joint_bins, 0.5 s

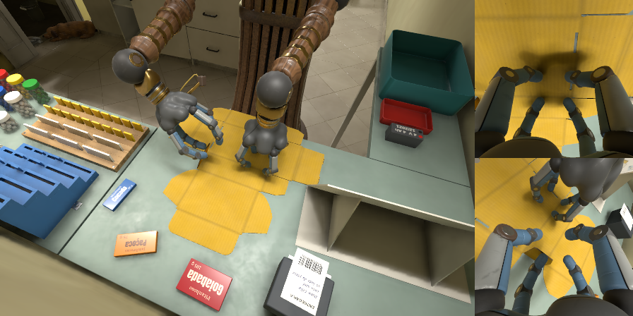R joints 7 13 -7 74 45 -84 2, 652 -69 900, 7 68 -73, 99 -10 0, 65, tips 0 -42 179, 42 0 179, 0 42 179, -32 0 176. L joints -30 13 19 74 -3 -86 -39, 611 85 822, 0 -3 -100, -63 78 -2, 64, tips 0 42 179, 42 0 179, 0 -42 179, -43 -1 179. Torso joints 621. Base. Camera 1060 137 1463, -55 -16 -82, -28 96 1

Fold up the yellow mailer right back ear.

115 136 124 94 138 158 118 85 128 128 128 128 128 128 128 128 128 122 128 129 128 128 128 128 128 128 128 88 128 128 128 128 128 128 128 128 128 128 129 128 128 128 128 128
